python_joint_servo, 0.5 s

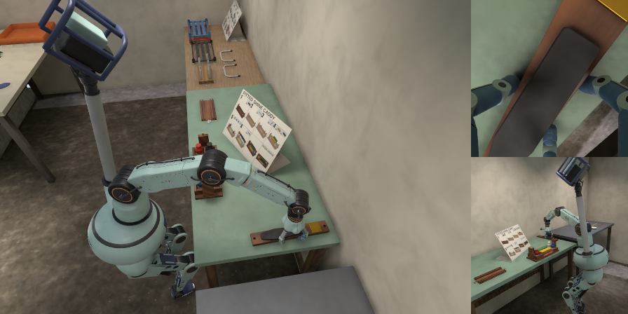R joints 36 55 56 6 61 69, 514 -388 17, 0 -1 -100, -30 -95 1, 72, tips 0 -45 147, 37 22 147, -38 22 147. Torso joints 226. Base. Camera 35 -799 1139, 31 61 -73, 89 -46 -1
arm.servo_j([0.620, 0.962, 0.979, 0.109, 1.060, 1.207])
arm.gripper.move(0.072)
arm.move_thumb(0.000, -0.045, 0.147)
arm.move_index(0.037, 0.022, 0.147)
arm.move_middle(-0.038, 0.022, 0.147)
torso.move(0.226)
base.move(0.000, 0.000, 0.000)

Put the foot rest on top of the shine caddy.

arm.servo_j([0.621, 0.903, 1.028, 0.113, 1.051, 1.188])
arm.gripper.move(0.051)
arm.move_thumb(0.000, -0.033, 0.145)
arm.move_index(0.028, 0.014, 0.145)
arm.move_middle(-0.028, 0.015, 0.144)
